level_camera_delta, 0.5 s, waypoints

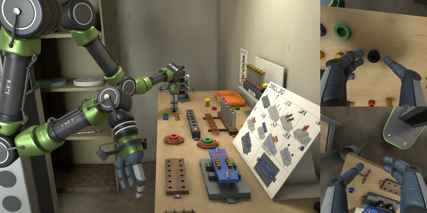R -90 427 686, 0 100 0, -53 0 85, 45, tips 0 -31 145, 12 30 146, -12 30 147. L 59 500 1645, 0 100 0, 0 0 100, 45, tips 0 32 145, 12 -31 147, -12 -31 147. Base. Camera 531, -1 29 96, 100 4 0

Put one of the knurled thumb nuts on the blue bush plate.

R500500500500500500501t500500500i500501500m500501500 L499512500500500500501t500500500i500500500m500500500 B500500500
